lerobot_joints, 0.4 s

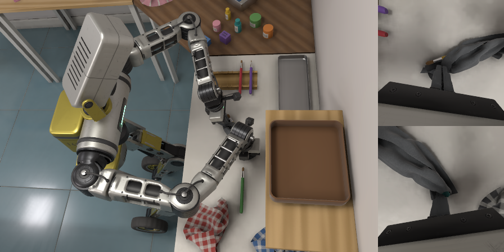R joints 83 12 -95 73 84 -80 -28, 504 -21 15, 4 1 -100, 100 -1 4, 0. L joints 84 40 -96 115 70 -80 78, 421 125 32, 21 0 -98, 0 -100 0, 2. Torso joints 328. Base. Camera 549 -502 1222, -20 44 -88, 98 10 -17
{"right_j1.pos": 83.3, "right_j2.pos": 11.7, "right_j3.pos": -95.1, "right_j4.pos": 72.6, "right_j5.pos": 84.1, "right_j6.pos": -80.5, "right_j7.pos": -27.7, "right_grip.pos": 0, "left_j1.pos": 83.8, "left_j2.pos": 39.9, "left_j3.pos": -95.8, "left_j4.pos": 115.2, "left_j5.pos": 69.5, "left_j6.pos": -80.3, "left_j7.pos": 77.7, "left_grip.pos": 2, "t1.pos": 327.7, "forward.pos": 0.0, "left.pos": 0.0, "turn_left.pos": 0.0}

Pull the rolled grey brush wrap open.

{"right_j1.pos": 83.1, "right_j2.pos": 11.7, "right_j3.pos": -95.3, "right_j4.pos": 72.4, "right_j5.pos": 84.0, "right_j6.pos": -80.5, "right_j7.pos": -27.8, "right_grip.pos": 2, "left_j1.pos": 83.8, "left_j2.pos": 39.9, "left_j3.pos": -95.8, "left_j4.pos": 115.1, "left_j5.pos": 69.6, "left_j6.pos": -80.2, "left_j7.pos": 77.5, "left_grip.pos": 20, "t1.pos": 327.4, "forward.pos": 0.0, "left.pos": 0.0, "turn_left.pos": 0.0}
